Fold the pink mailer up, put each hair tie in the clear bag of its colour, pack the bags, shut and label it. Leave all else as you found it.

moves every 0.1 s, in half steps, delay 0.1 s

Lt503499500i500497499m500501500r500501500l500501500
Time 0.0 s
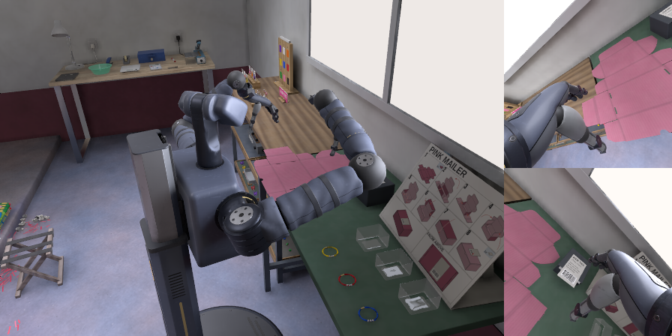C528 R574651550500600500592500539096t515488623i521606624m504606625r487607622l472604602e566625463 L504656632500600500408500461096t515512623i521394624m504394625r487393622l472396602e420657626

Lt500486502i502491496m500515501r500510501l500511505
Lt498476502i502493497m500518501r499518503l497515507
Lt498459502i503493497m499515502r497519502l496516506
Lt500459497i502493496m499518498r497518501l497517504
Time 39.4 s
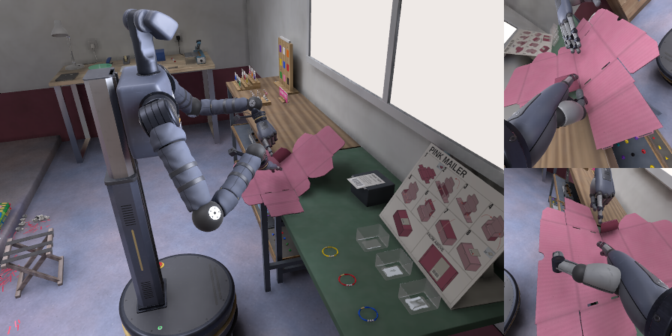C528 R500695587495600504531498595088t593542585i527644597m504647608r483645598l460624584e461671493 L503701661516599502471503596000t525416587i526358598m505460564r491462558l479462554e416657701

R522424536496468493500m501508492e570478551 L422512519483488510500
R522424536498468492500 L413512503480484510500
R520426537496470493500 L407512493479482508500
R512452523498480497500 L409516480483484506500
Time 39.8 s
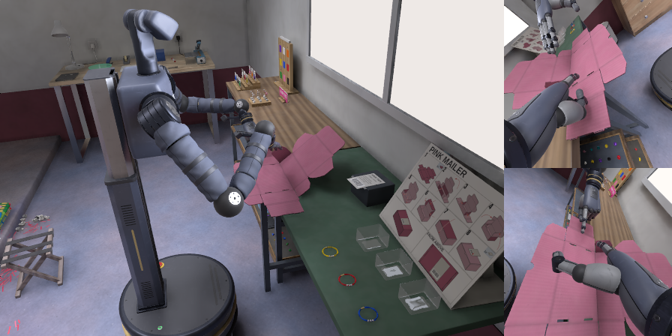C528 R505680594499600500510500599091t593542585i527644597m504653602r483645597l460624584e477665504 L486703661511599490460513591000t525416587i527357597m505460564r491462558l479462554e397653706

R505484509 L412520466484484505500
R502500499 L417524452488486500500
L423526441492490498500
L425530438493490497500
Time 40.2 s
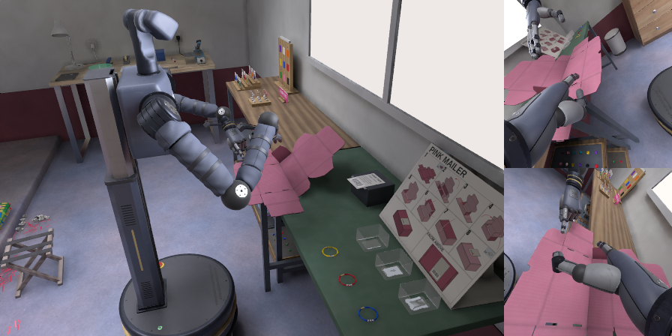C528 R505678595500600500507500600091t593542585i527644597m504653602r483645597l460624584e479664505 L467708651511598482451521585000t525416587i527357597m505460564r491462558l479462554e381646708

L429528440493490497500
L453518461
L482506485
hold
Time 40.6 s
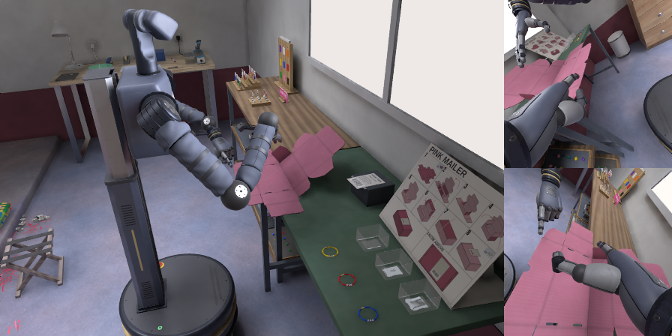C528 R505678595500600500507500600091t593542585i527644597m504653602r483645597l460624584e478664505 L457712643514597480448524582000t525416587i527357597m505460564r491462558l479462554e374644707

hold
hold
L500500500500498500500
Rt500499502i500498502l500501499
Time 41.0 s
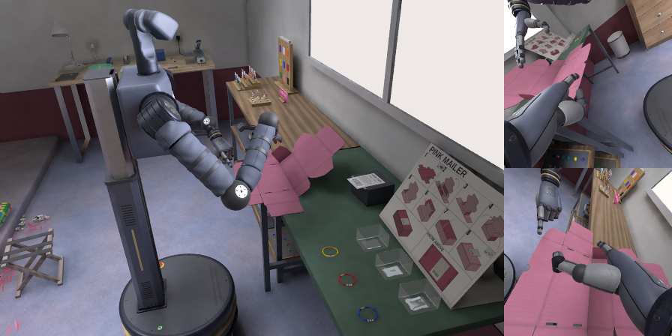C528 R505678595500600500507500600091t593542585i527644597m504653602r483645597l460624584e478664505 L457712643514597480447524582000t525416587i527357597m505460564r491462558l479462554e374644707

Rt493488513i499491510m501495506r500494507 L500500500500500500500
Rt472467531i498479519m501481515r502457523l501482514
Rt442455535i498471522m502464520r505412508l510440519
Rt435459524i498471518m502462517r507407470l517418491
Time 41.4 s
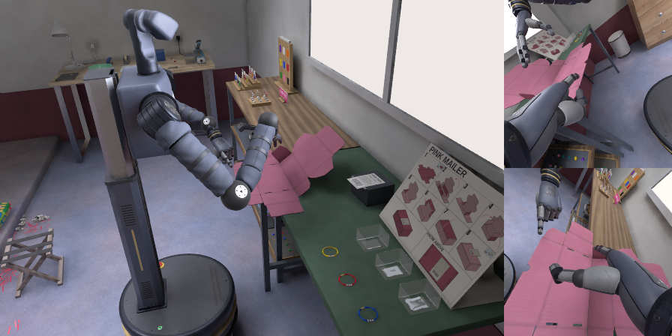C528 R506678595500600500507500600096t568512615i525625614m505634617r485600620l463603600e478664505 L457712643514597480447524581000t525416587i527357597m505460564r491462558l479462554e374644707

Rt449477508r505441449l515436463
Rt475489500m500486503r503480462l512472462
Rt489496498m500494500l506496481
Rt496498499r500499494l502500494
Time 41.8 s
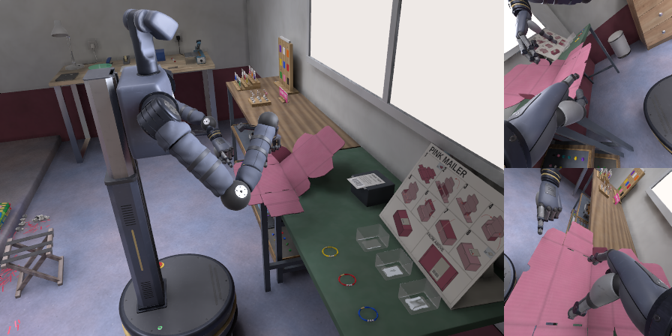C528 R506678595500600500507500600096t518489623i524606624m506607626r490540570l478538564e478664505 L457712643514597480447524582000t525416587i527357597m505460564r491462558l479462554e374644707

R505508504500496500500t497510501i500492501m500492500l501501495 L498504492
R516522511500488500500t499516501i500488501m500488500 L491512477500496500500
R522534517500482500500i500487501m500488500 L486518469500492500500
R525538518500480500500t500505500i500495500m500490500 L485522472501492502500
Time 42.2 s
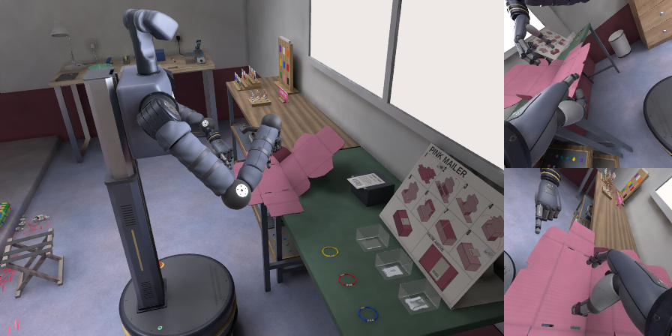C528 R508683597499600500499500600077t515502624i524595625m506595625r490540566l479539560e479664507 L455714639514597481445524580000t525416587i527357597m505460564r491462558l479462554e372646705

R522538517500482500500t500502500i500495500m500495500 L486524480504490502500
R521536515500486500500m500496500 L488524488505488504500
R514534512502488499500 L490524492505488504500
R511532507502490499500m500499500 L496522493505488504500
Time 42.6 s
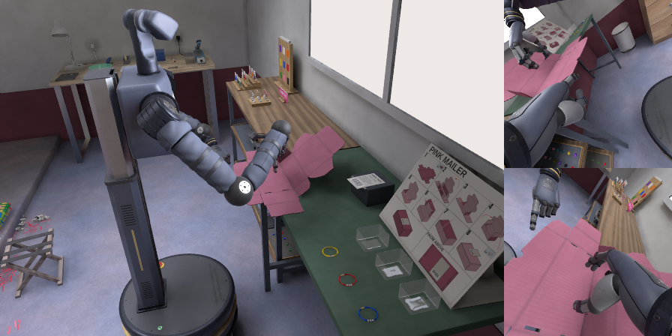C528 R513691600499600500487500599070t515504624i524590625m506590625r490540566l479539560e481664512 L453720636513598484438520576000t525416587i527357597m505460564r491462558l479462554e368651700

R508532505500494500500 L501518495504490502500
R504530502 L504512495504492502500
R501528502 L509508495504492502500
R500528500 L515502491502494503500
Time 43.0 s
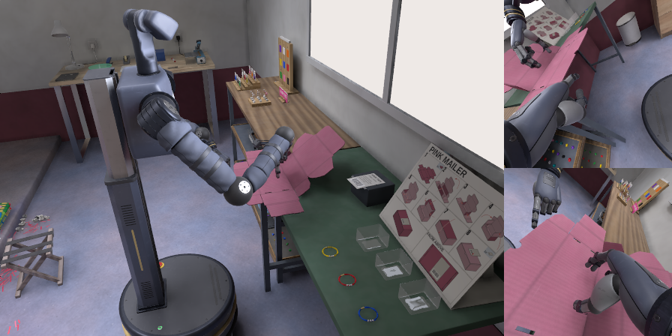C528 R514697601499600500485500599070t515504624i524590625m506589625r490540566l479539560e480666513 L454723635512599488432517572000t525416587i527357597m505460564r491462558l479462554e366657694

R499528498 L518498491501496502500
R500530500 L521496492503496501500
R500530500 L521496492
R500530500 L521496492501498502500
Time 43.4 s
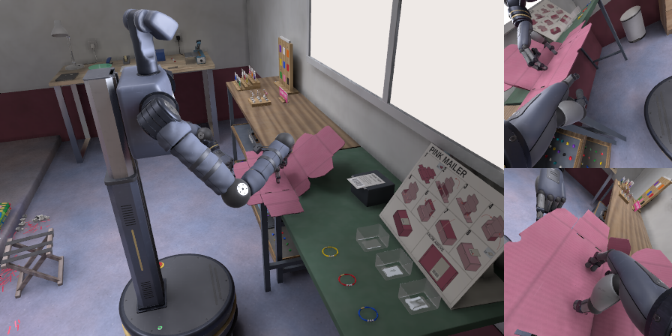C528 R514703601499600501485499599070t515504624i524590625m506589625r490540566l479539560e478667513 L458722633511599490430515570000t525416587i527357597m505460564r491462558l479462554e368662690

R499530498 L517498494501498502500
R500532496 Lr499500500
Rt500503501m500503501 L511500498501498502500i499499499r499500501l499500500
Rt500504501 L511500498i499498498r498500502
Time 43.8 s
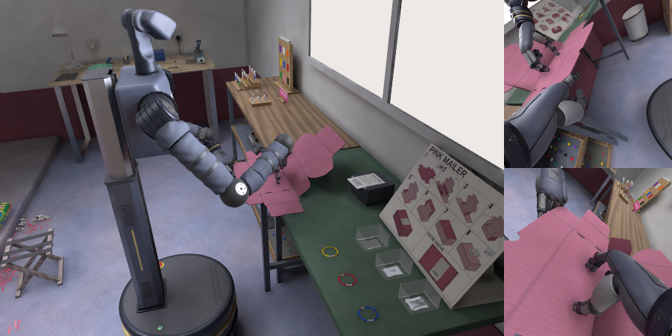C528 R514703602500600501485499599071t515502624i523589625m506587625r490540566l479539560e478667513 L459722633511599490429515569000t525416587i527357597m505460564r490463558l479462554e368664688

Rm500504501 Li498498497r499499503l499500501
Rt500505500 Lr499499504
Rt500505500m500505501 L511486498i497498496r500498504l501500500
Rt500506501 L513458499i497499498r501498503
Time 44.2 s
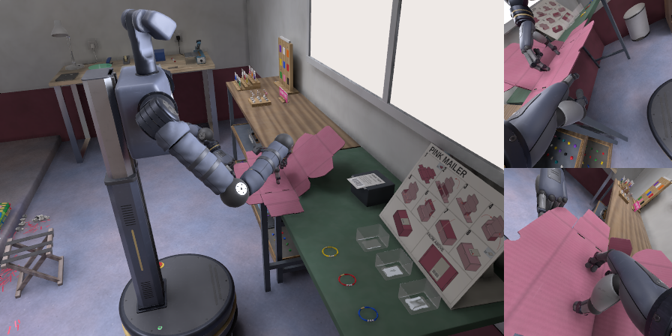C528 R514703602501600501485499599071t515502624i523589625m506587625r490540566l479539560e478667513 L459720633512599490429515568000t525416587i526356596m505460564r489462560l478462555e368663689

Ri501500500m500506501 L521438499i498499499r502498501
Rt500506501 L529432501i499499500r502499499
Rt500506501m500506502 L535434504503504505500i501499500r501500496
Rt500506501 L543440509504504507500i502498498r500502495
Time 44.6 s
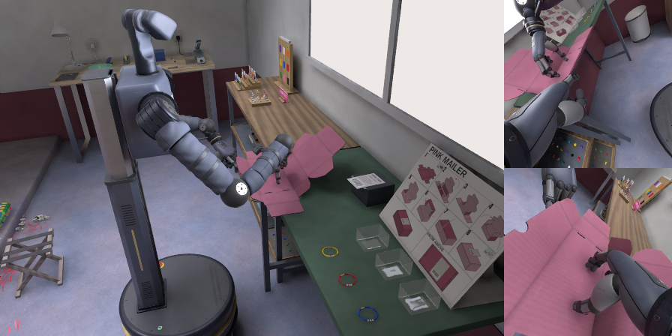C528 R514703601501600500485500599071t515503624i524590625m506588625r490540566l479539560e478667513 L463708633510599492429513570000t525416587i526357598m505460564r491461559l479462554e373663692

Rt500506501i501499501m500506502 L552448513506504510500i503497496r498503494
L558454514511506514500i502495494r498502499
R500532496t500507500i500499500 L562458514517506517500i499494492r499500502
Rt500504500m500501501 L562464514520506521500i494494492
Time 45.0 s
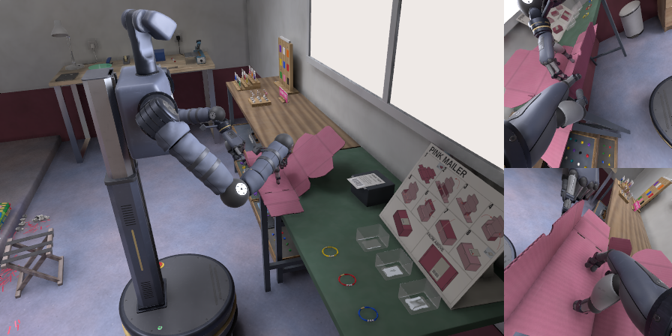C528 R514703601501600501485499599070t515503625i524589626m506588625r490540566l479539560e478667513 L473699636500600501432499573000t525416587i532359599m505460564r490463556l478462554e392666694

Rt500509500i499495500m500497500r500501498l500500498 L561470512523504523500i488495493
Rt501516500i499492500m500493500r500500497 L558476512527502526500i488494491
Rt500513500i499495500m500496500r500500497l501500497 L555482509527500526500i487494492r500500501
Rt500510500i499497500m500498500r500500497 L552492506527500526500i488497495l501500500
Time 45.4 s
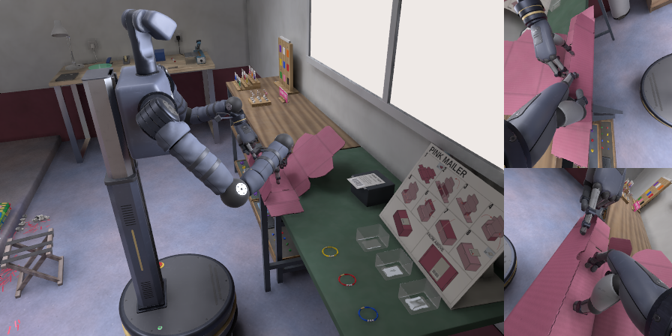C528 R514703602501600501485499599070t515502624i524588625m506587625r490540564l479539558e478667513 L483693639483596521437473573000t525416587i525354592m505460564r490463558l478462554e418667691

Rt500508500i500498500m500499500r500500497l501501497 L533498504517498517500i491502503
Rt500507500i500499500r500500497 L497500502496496498500i495504507
Rt500506501m500500501r500501498 L469508500481494484500i497505507
Rt500505501i500499501m500500501 L455516499476494479500i502508509e392508523
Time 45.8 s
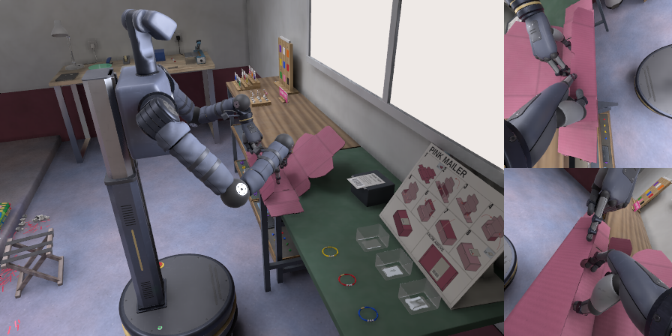C528 R514703602500600501485499599070t515502624i524588625m506587624r490540561l479540555e478667514 L483692638483596520438474574000t525416587i521355596m505460564r490463559l479462555e418667691

Rt500505501i500500501m500501501r500501501l500500501 L449524496475494478500i508505506e378504517
Rt500505500 L448532491475492478500i512496494
Rt500504500i500501500r500500502l500499502 L449540489475492478500i511496494
Rr500500502l500499502 L448548487478496478500i505495494
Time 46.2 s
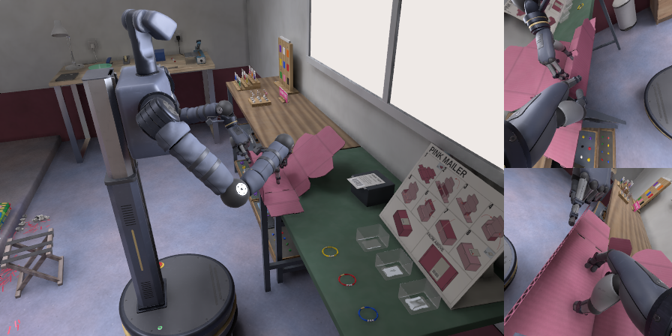C528 R514703602500600501485499599070t515502624i524588626m506587625r490541562l479540556e478667513 L472699636500600501432499573000t525416587i533359600m505460564r490463559l479462555e391666695

L456542489483498483500i497494494
Rl500500501 L479522496492498491500i493494493
Rr500500501 Li494497497
Rt500503501l500500501
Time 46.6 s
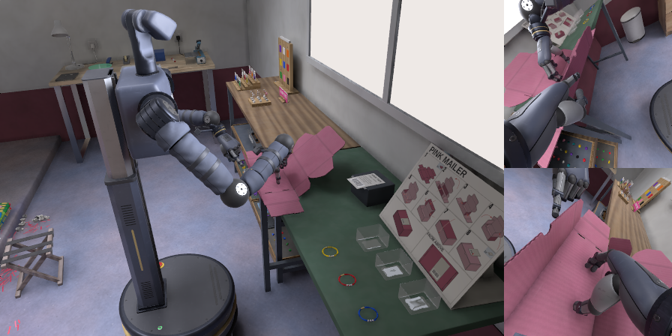C528 R514703602500600501485499599070t515502624i524588625m506587625r490541563l479539557e478667513 L466704634508599493431511572000t525416587i528355595m505460564r490463559l479462555e378662695

hold
Li499500500
Rr500500501
L504500500
Li500501501
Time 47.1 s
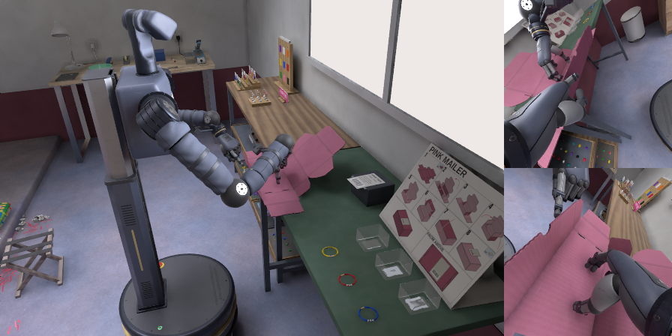C528 R514703602500600501485499599070t515502624i524588625m506587625r490541564l478539558e478667514 L466704634508599493431511572000t525416587i527355595m505460564r490463559l479462555e378662695

hold
Li500501501
Li500501501
L504504507
L504512542497506499500
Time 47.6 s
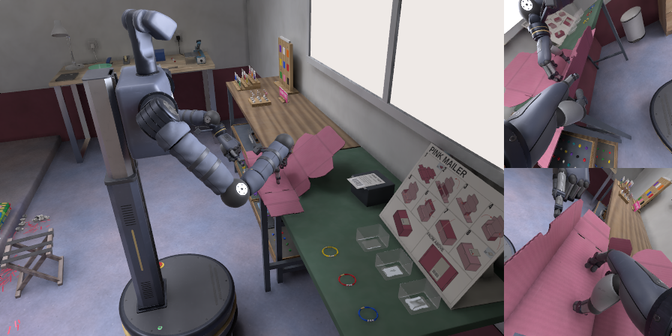C528 R514703602500600501485499599070t515502624i524588625m506587625r490541565l478539558e478667514 L466704635508599493431511572000t525416587i527357597m505460564r490463559l479462555e378662695

L505520583496512498500
L510518602497514499500e499432552
L515512596501512502500
L524504572506514506500
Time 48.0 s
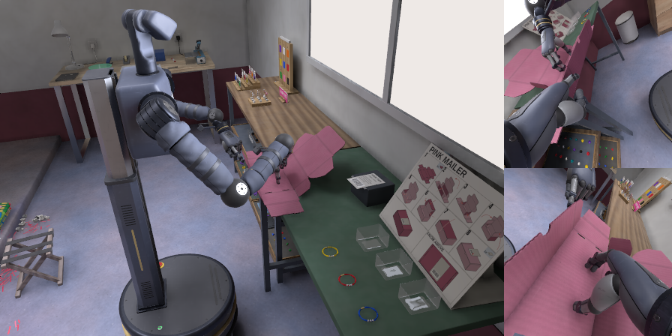C528 R514703602500600501485499599070t515502624i524588625m506587625r490541565l478539558e478667513 L467707654508599491438512578000t525416587i527357597m505460564r490463559l479462555e378649705

L535494551510516508500
L548490529509518507500
L559490513505518504500i499500499
L565488503505522504500
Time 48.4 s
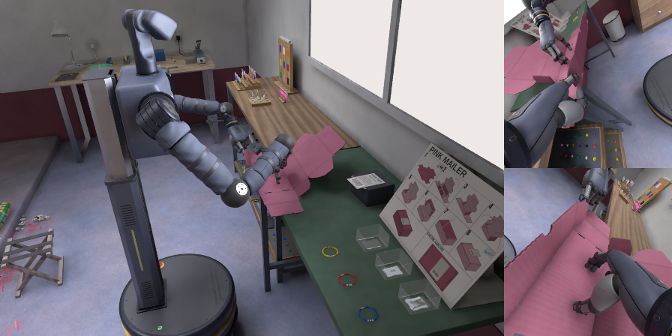C528 R514703602500600501485499599070t515502624i524588625m506587625r490541565l478539558e478667514 L476705661503600496449505586000t525416587i528358598m505460564r490463559l479462555e390652706

L565488496508524505500i496498497
L564488487510526505500i494497496
L561488477512528504500i493497497
L558490468514530503500i494500500
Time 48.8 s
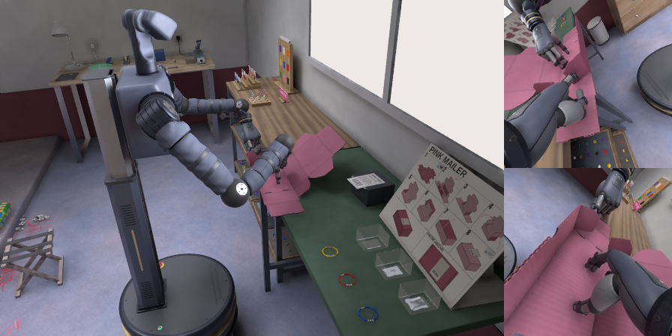C528 R514703602500600501485499599070t515502624i524588625m506587625r490541565l478539558e478667513 L489702659500600503468497595000t525416587i524356596m505460564r490463559l479462555e410658702

L550492458515530505500i498502504
L538496451515532505500i504503505
L528500446514532503500i509503504
L512502446514530501500i513501501
